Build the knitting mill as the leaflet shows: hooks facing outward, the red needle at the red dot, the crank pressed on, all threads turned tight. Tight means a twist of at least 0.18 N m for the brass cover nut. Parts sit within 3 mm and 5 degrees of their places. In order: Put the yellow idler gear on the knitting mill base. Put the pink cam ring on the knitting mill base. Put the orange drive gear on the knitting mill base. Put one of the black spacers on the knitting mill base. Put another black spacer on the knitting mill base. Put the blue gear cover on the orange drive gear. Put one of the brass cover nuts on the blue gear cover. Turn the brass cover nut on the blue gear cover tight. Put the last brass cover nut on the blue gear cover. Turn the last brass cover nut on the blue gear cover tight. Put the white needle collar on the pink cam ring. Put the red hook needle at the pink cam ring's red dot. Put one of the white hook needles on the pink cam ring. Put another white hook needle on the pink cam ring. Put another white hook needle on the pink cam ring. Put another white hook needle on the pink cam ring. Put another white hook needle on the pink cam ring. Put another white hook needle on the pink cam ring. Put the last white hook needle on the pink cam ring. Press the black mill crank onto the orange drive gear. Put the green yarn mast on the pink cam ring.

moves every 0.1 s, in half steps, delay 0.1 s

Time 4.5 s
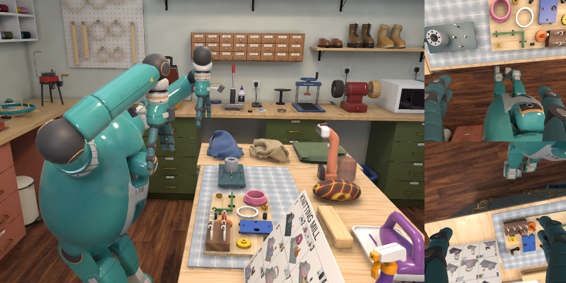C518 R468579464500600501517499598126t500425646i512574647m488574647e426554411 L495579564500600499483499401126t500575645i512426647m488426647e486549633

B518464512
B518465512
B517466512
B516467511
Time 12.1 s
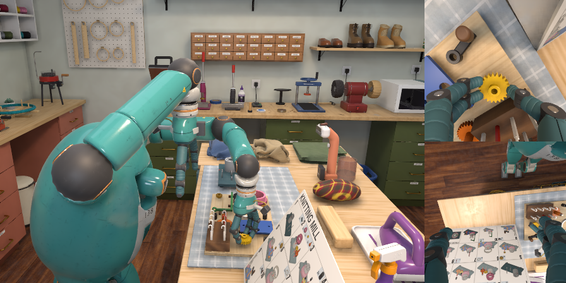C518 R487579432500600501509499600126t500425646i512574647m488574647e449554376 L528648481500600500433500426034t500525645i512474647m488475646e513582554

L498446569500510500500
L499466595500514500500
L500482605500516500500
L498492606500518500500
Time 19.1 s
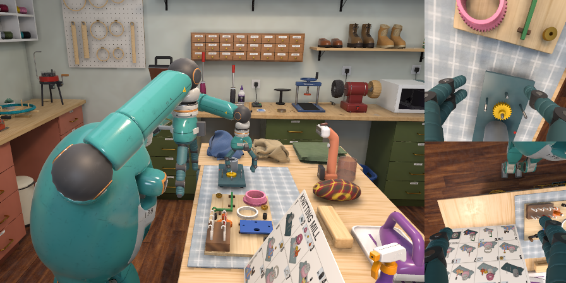C518 R487579432500600501509499600126t500425646i512574647m488574647e449554376 L536640584500600499401500487088t500553645i512448647m488448646e477575627

L540520400
L538518407500500500500e569512439
L533514417501500501500e561512440
L525510438e542510454
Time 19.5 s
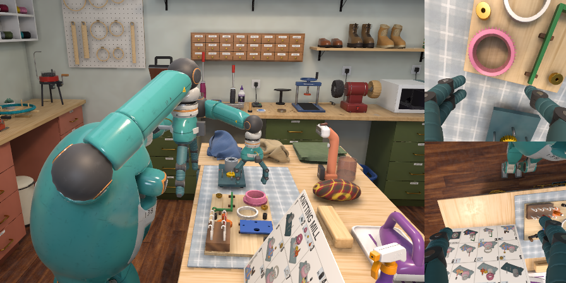C518 R487579432500600501509499600126t500425646i512574647m488574647e449554376 L544644563500600500401500486089t500554645i512447647m488448646e493579614

L515510463
L508500482
L500502494
hold
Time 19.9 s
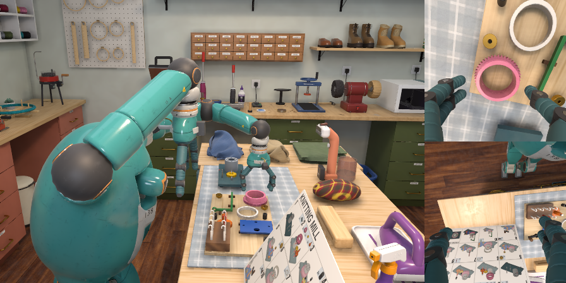C518 R487579432500600501509499600126t500425646i512574647m488574647e449554376 L547645555500600500401500486089t500554645i512447647m488448646e496580610

hold
L497506503
L494516503
L494528503
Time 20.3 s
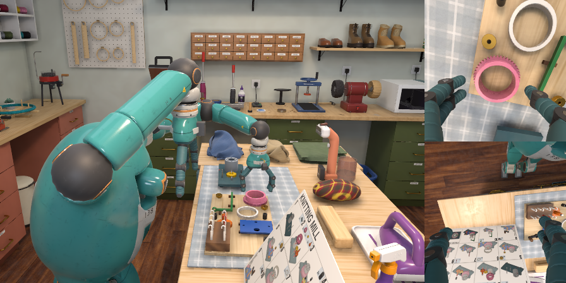C518 R487579432500600501509499600126t500425646i512574647m488574647e449554376 L546647555500600500401500486089t500554645i512447647m488448646e496580610

L496536501
L497532500
L500522500
hold
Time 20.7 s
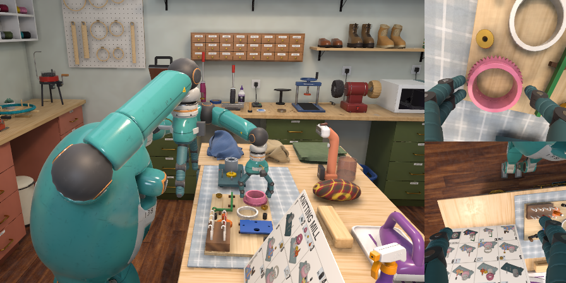C518 R487579432500600501509499600126t500425646i512574647m488574647e449554376 L546653556500600500401500487089t500554645i512447647m488448646e496583610

L500504500
Lt500492500i500504500m500505500
Lt500491500i500510500
Lm500505500
Lt500498500i500505500m500505500
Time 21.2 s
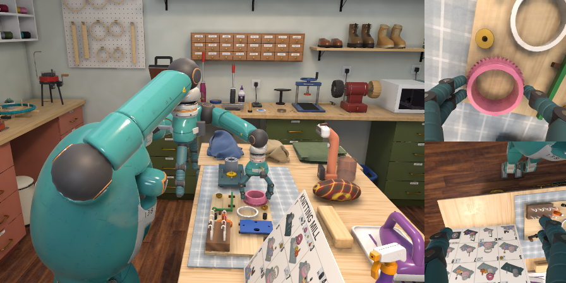C518 R487579432500600501509499600126t500425646i512574647m488574647e449554376 L546654556500600500401500487078t500547645i512453647m488451646e496584610

Lt500505500i500500499m500501500
Lt500485499i500515499m500515500
Lt500464492i500530495m500529496
Lt500449483i500541490m500540490
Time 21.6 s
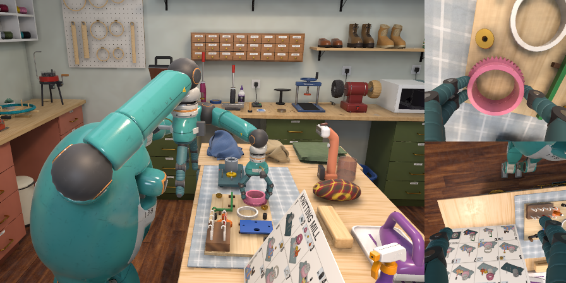C518 R487579432500600501509499600126t500425646i512574647m488574647e449554376 L546654556500600500401500487072t500546645i512457646m488457647e496584610

Lt500456487i500535492m500534492
Lt500459489i500534493m500533493
Lt500466493i500529495m500528495
Lt500473496i500523497m500522497
Lt500480498i500518498m500517498
L500498500t500487499i500513499m500512499
L500486500t500492500i500509500m500508500
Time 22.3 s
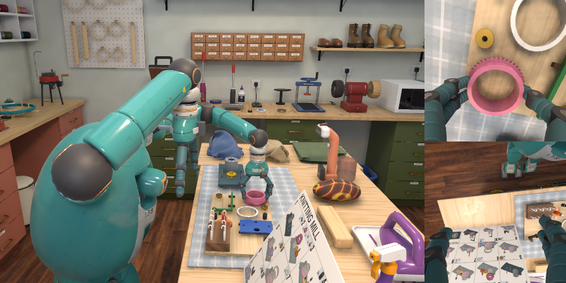C518 R487579432500600501509499600126t500425646i512574647m488574647e449554376 L546654556500600500401500487072t500546645i512457647m488457647e496583610

L500470503t500491500
L495450515t500488499i500511499m500509499
L490436533t500483499i500514499m500512499
L481442563t500480498i500516498m500515498
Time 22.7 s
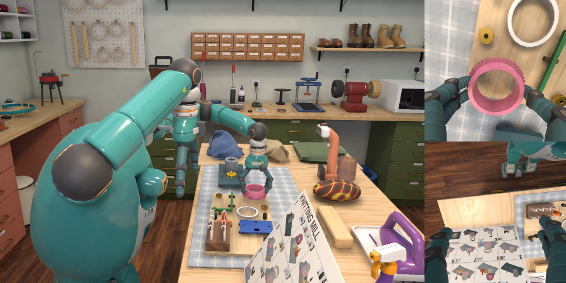C518 R487579432500600501509499600126t500425646i512574647m488574647e449554376 L545644559500600500401500486072t500547645i512457647m488457647e493579613

L475462589500500500500m500514498
L472478603t500481498i500515498
L470484605t500482499i500514499m500513499
L472486603500500500500t500483499i500513499m500512499
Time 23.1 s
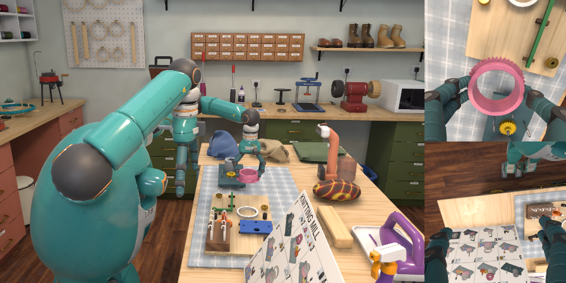C518 R487579432500600501509499600126t500425646i512574647m488574647e449554376 L539637581500600500401500486072t500547645i512458647m488458647e479575626

L471486606t500484499m500511499
L470486605
L472486603
L472486603500500500500
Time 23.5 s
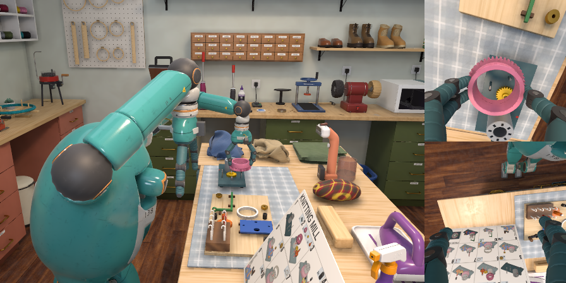C518 R487579432500600501509499600126t500425646i512574647m488574647e449554376 L532634604500600500401500487072t500547646i512458647m488458647e463571634

L473486605
L475490598
L477496585
L484508554
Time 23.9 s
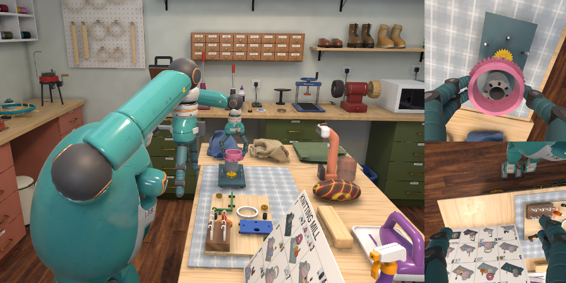C518 R487579432500600501509499600126t500425646i512574647m488574647e449554376 L526632626500600500401500487072t500547646i512458647m488458647e452568637

L493518522
L500514506
hold
hold
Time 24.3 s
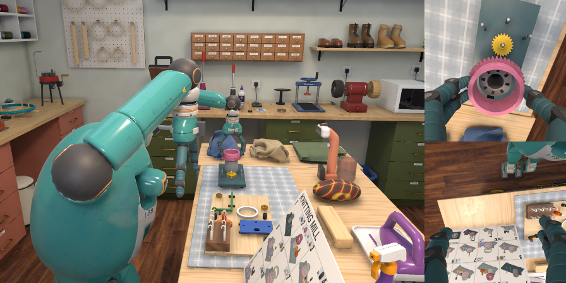C518 R487579432500600501509499600126t500425646i512574647m488574647e449554376 L525635629500600500401500486072t500547646i512458647m488458647e451568637

hold
L501506501
L501514501499500501500
L501518501497500503500
L501518501
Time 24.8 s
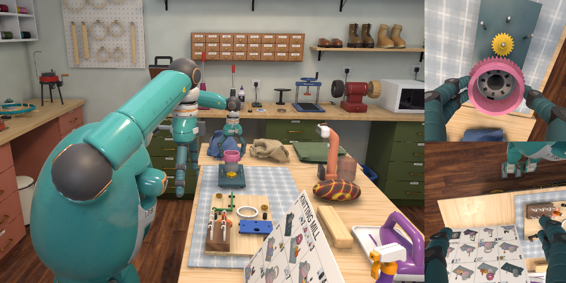C518 R487579432500600501509499600126t500425646i512574647m488574647e449554376 L525637629499600499401499487072t500547646i512458647m488458647e452569637

L500524500
L499532499
L500534500
L500534500
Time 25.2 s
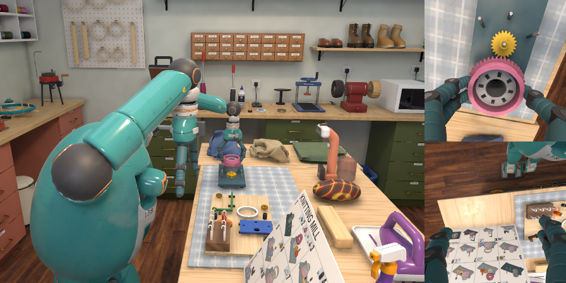C518 R487579432500600501509499600126t500425646i512574647m488574647e449554376 L525644629499600499401499487072t500547646i512458647m488458647e453570637

L500534500
L500530500
L500520500
L500510500
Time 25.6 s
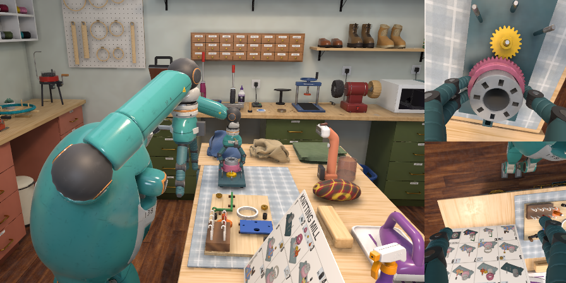C518 R487579432500600501509499600126t500425646i512574647m488574647e449554376 L525650629499600499401499487072t500547646i512458647m488458647e454571637

L500504500
L500502500
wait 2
Lt500492500i500507500m500506500
Lt500501500i500500501m500500501
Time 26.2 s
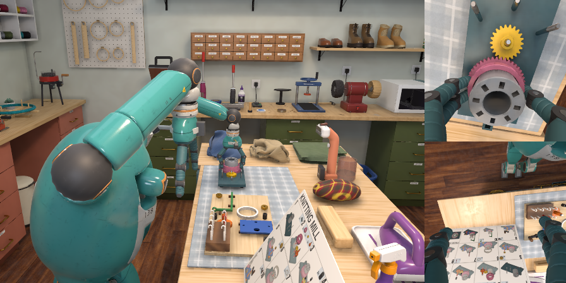C518 R487579432500600501509499600126t500425646i512574647m488574647e449554376 L525650629499600499401499487075t500549646i512456647m488456647e454572637

Lt500501500i500498500m500498500
Lt500503500i500497500m500497500
Lt500503500i500496500m500496500
Lt500505500i500493500m500493500
Lt500503500
Lt500501500m500496500
hold
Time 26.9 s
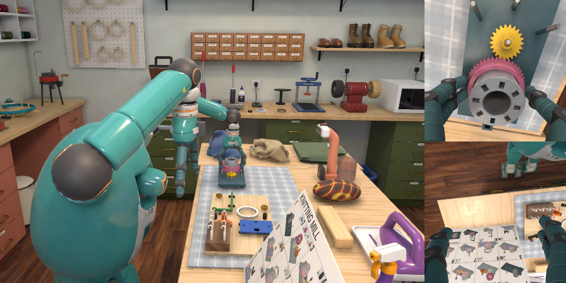C518 R487579432500600501509499600126t500425646i512574647m488574647e449554376 L525651629499600499401499487086t500553646i512449647m488449647e454572637

hold
L500494500
L500480500
L500456500
L500430500
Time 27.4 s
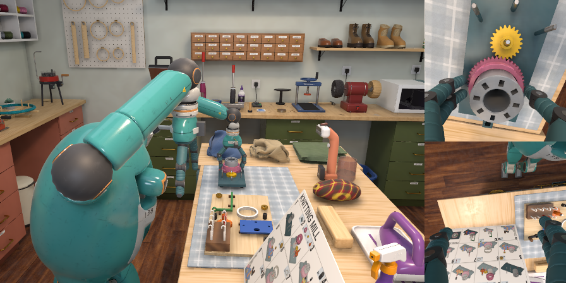C518 R487579432500600501509499600126t500425646i512574647m488574647e449554376 L525647629499600499401499487086t500552646i512449647m488449647e453570637

L497426479t500490500i500507500m500507500
L492440440t500486500i500511500m500511500
L488462412i500511500
L487482399i500511500m500511500
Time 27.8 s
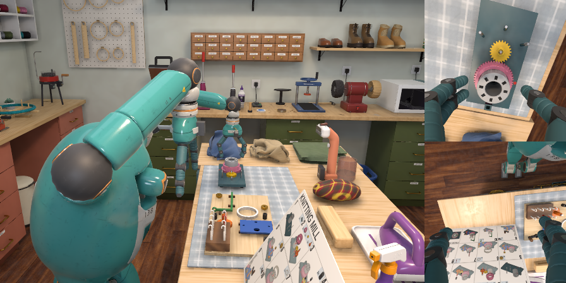C518 R487579432500600501509499600126t500425646i512574647m488574647e449554376 L525633620500600499401499486070t500543646i512456647m488456647e452568637

L488498393500500500500i500512500m500512500e525498491
L488504393t500494500i500512500m500512500e533498489
L488506393500500500500t500489500i500512500m500512500
L486510394t500488500i500513500m500513500
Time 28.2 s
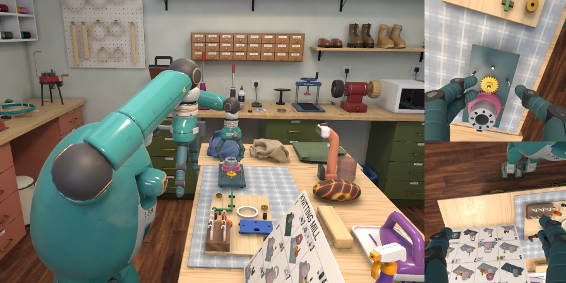C518 R487579432500600501509499600126t500425646i512574647m488574647e449554376 L522632597500600499401500486051t500536646i512468647m488468647e459568635

L488510393t500488500i500506500m500506500
L488508393500500500500t500494500i500506500m500506500
L488508393t500494500
L488510393t500493498i500508498m500508498e572508457
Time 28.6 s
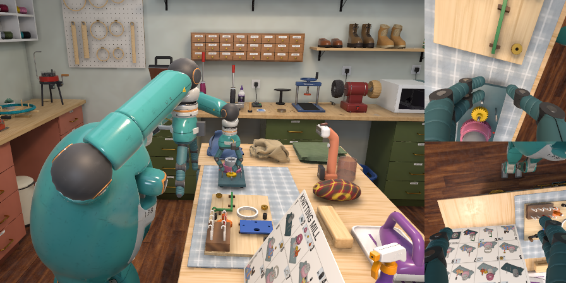C518 R487579432500600501509499600126t500425646i512574647m488574647e449554376 L519634573500600500401500487030t500524646i512478647m488478647e473572629

L489510395t500497500i500502500m500502500e574508450
L489508395500500500500e576510440
L488510393m500498500e576512432
L488508393t500501500i500499500e572510425
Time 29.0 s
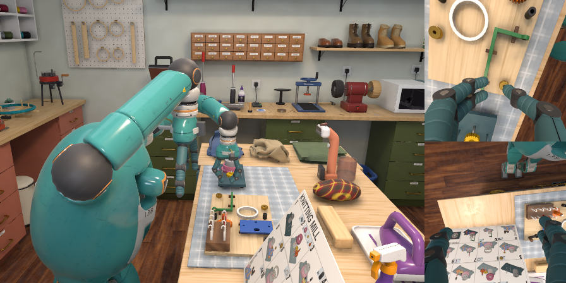C518 R487579432500600501509499600126t500425646i512574647m488574647e449554376 L517636549500600500401500487023t500520645i512481647m488481647e490573616

L488510393500498500500e568512417
L489506395e562508410
L489508400e552506411
L489510410
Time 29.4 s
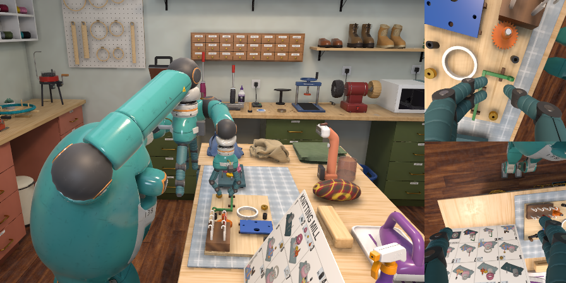C518 R487579432500600501509499600126t500425646i512574647m488574647e449554376 L514638525500600500401500486024t500521645i512480647m488480646e504576596

L493504426
L494504449
L497502470
hold
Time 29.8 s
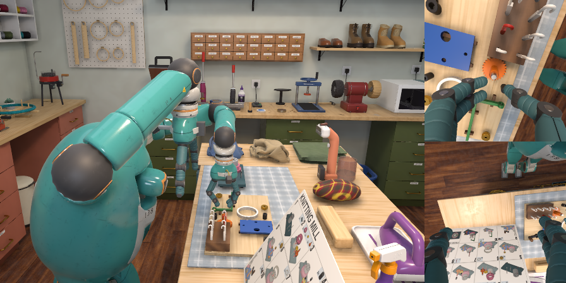C518 R487579432500600501509499600126t500425646i512574647m488574647e449554376 L512640510500600500401500486024t500521645i512480647m488480646e509577585

L499500499
hold
hold
L504510499
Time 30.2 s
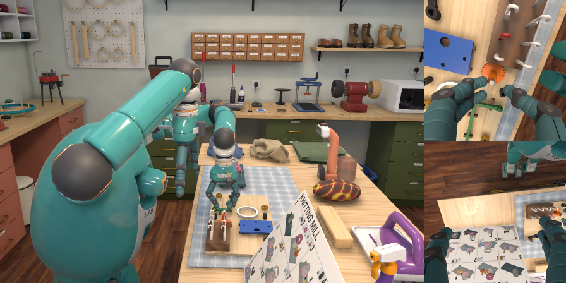C518 R487579432500600501509499600126t500425646i512574647m488574647e449554376 L512640510500600500401500486024t500521645i512480647m488480646e509577584

L507522496
L504534496
L501544499
L500538500
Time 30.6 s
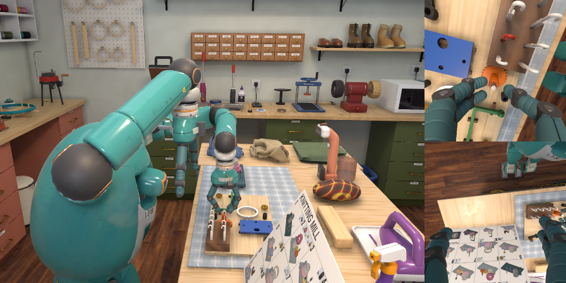C518 R487579432500600501509499600126t500425646i512574647m488574647e449554376 L513645509500600500401500486024t500521645i512480647m488480646e510581584

L500526500
L500514500
hold
hold
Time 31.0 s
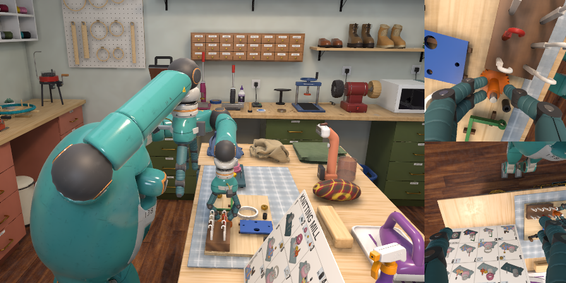C518 R487579432500600501509499600126t500425646i512574647m488574647e449554376 L513650509500600500401500486024t500521645i512480647m488480646e510583584

Lt500496500i500505500m500504500
Lt500495500
Li500505500m500504500
Lt500495500i500505500m500505500
Lt500495500i500504500
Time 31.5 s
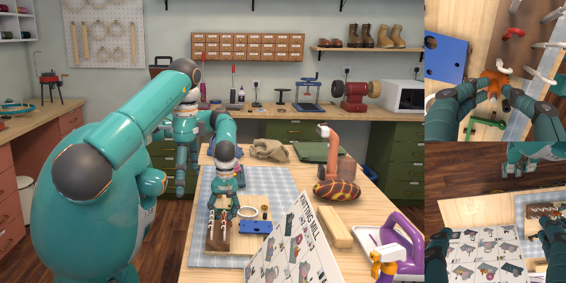C518 R487579432500600501509499600126t500425646i512574647m488574647e449554376 L513650509500600500401500486015t500517645i512485647m488484646e510583584

Lm500504500
Lt500498499i500503499m500501499
Lt500494497i500506497m500504498
Lt500490495i500509496m500507497
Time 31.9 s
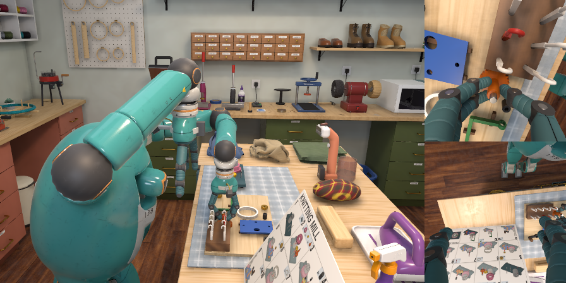C518 R487579432500600501509499600126t500425646i512574647m488574647e449554376 L513650509500600500401500486010t500514645i512487647m488487646e510583584

hold
Lt500490496i500508497m500507498
Li500509497
Lm500508497
Lt500490496
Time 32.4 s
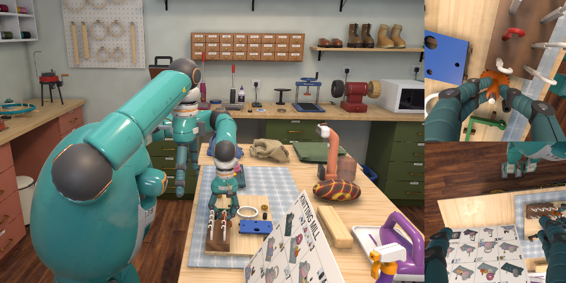C518 R487579432500600501509499600126t500425646i512574647m488574647e449554376 L513650509500600500401500486008t500513645i512488646m488487646e510583584

hold
L500498500
L500488500
L501474501
